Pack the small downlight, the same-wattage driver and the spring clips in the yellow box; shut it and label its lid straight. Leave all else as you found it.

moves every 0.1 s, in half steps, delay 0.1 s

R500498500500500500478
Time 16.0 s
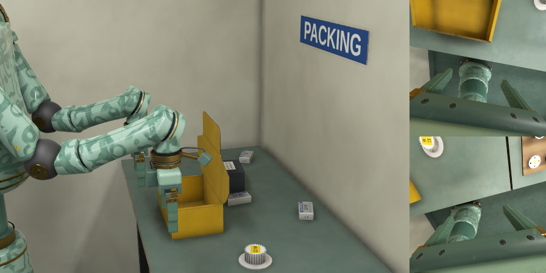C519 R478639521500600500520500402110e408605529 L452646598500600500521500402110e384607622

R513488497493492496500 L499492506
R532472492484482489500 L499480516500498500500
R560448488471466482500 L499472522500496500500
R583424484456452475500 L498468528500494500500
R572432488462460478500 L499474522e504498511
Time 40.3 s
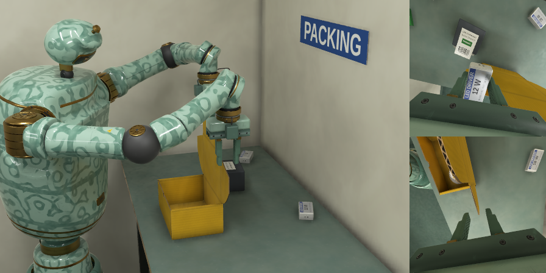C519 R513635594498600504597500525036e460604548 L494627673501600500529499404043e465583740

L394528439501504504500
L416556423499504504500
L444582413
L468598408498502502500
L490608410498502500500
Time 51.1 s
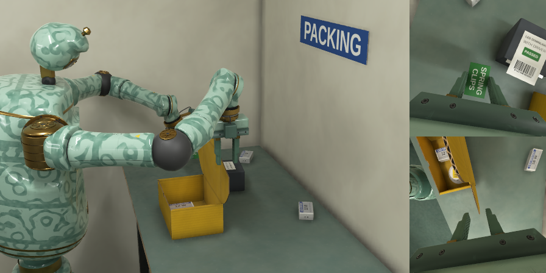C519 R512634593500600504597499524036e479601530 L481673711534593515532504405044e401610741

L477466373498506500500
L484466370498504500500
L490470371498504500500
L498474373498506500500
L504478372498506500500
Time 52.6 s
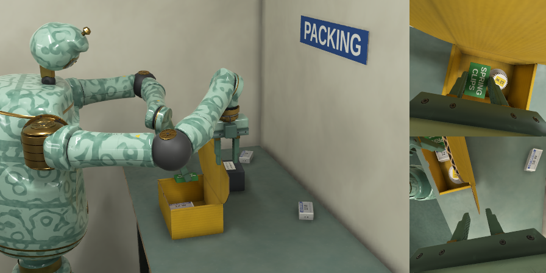C519 R512634594500600504597499524036e479601530 L483664640536593509524500403044e444603705

L502544502
L501558504
L500560502
L498560502
L498560500
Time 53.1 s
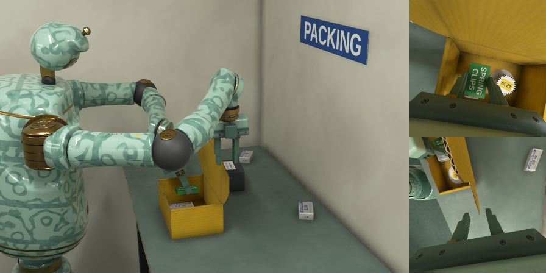C519 R512635593500600504597499524036e479601530 L483677641536593509524500403044e444611705

L498546500
L498528500
L498514500
L498508500500498500516
hold
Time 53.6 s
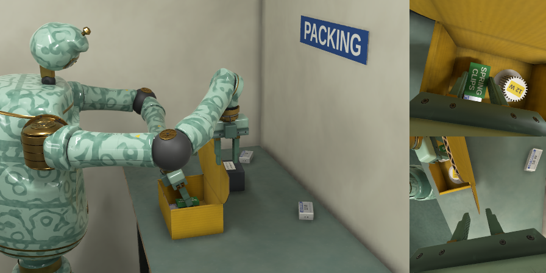C519 R512634593500600504597499524036e479601530 L483686641536593509524500403049e443618704

L500500500500500500500
hold
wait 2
L500470500
L500440500
L500412500
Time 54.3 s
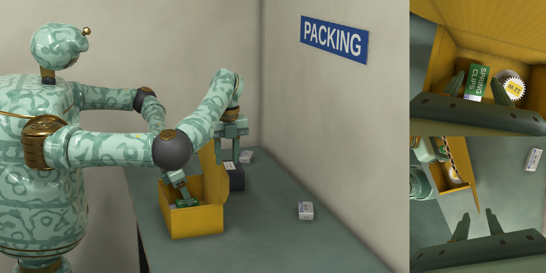C519 R512635593500600504597499524036e479601530 L483682641536593509524500403060e444617704

L498400500
L498408500
L500430500
L500462500
hold
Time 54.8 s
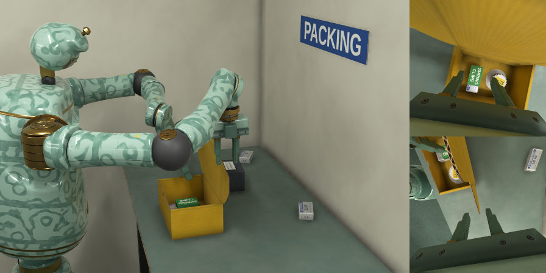C519 R512635593500600504597499524036e479601530 L483661641536593509524500403060e444601706

hold
hold
R498494500 L500496500
R498484500e495474497 L498486500e496476497
R498472500e491452496 L498472500e493454496
R496458499500500498500e488440498 L498458500e489442494
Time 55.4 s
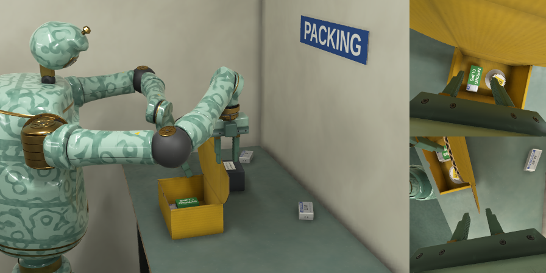C519 R512631594500600504597499524036e478596530 L483658641536593509524500403060e443596705

R496450499e487438502 L498450500e487438495
R498446500e487438503 L498446500e487436495
R498454500e489450504 L498456500e489448496
R498464500e491458504 L498464500e489458496
R500460500e489454504 L500460500500500498500e489454496
